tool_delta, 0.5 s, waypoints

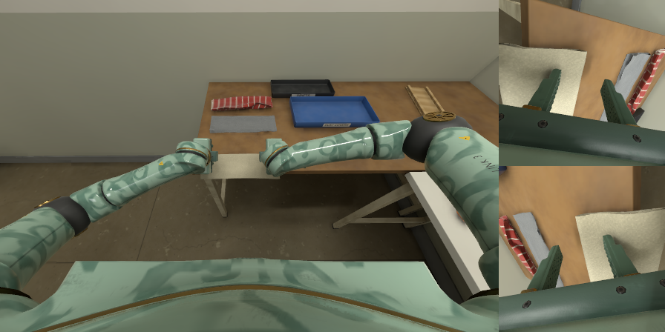R 78 508 367, 1 78 63, 1 63 -78, 56. L -148 509 367, -1 78 62, 1 -62 78, 55. Base. Head 0 58. Camera 545, 0 85 53, 100 0 0

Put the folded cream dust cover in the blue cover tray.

R499549450526501500497 L500449451474501501497 B500500500 E500500
